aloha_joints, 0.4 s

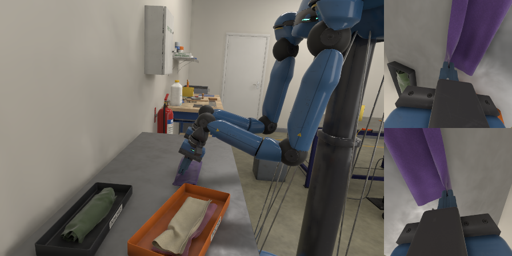R joints -14 1 105 -6 -85 -76, 510 -129 54, 37 0 -93, 93 -2 37, 3. L joints -19 2 105 -7 -86 -73, 506 97 59, 38 0 -93, -93 1 -38, 3. Torso joints 756. Base. Camera 414 1003 469, 7 -97 -24, -100 -8 5
[-0.330, 0.028, 1.839, -0.119, -1.498, -1.268, 0.03, -0.246, 0.017, 1.838, -0.096, -1.485, -1.318, 0.03, 0.756, 0.000, 0.000, 0.000]

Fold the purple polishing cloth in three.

[-0.362, -0.048, 1.871, -0.148, -1.417, -1.223, 0.05, -0.254, -0.060, 1.877, -0.101, -1.407, -1.318, 0.04, 0.756, 0.000, 0.000, 0.000]
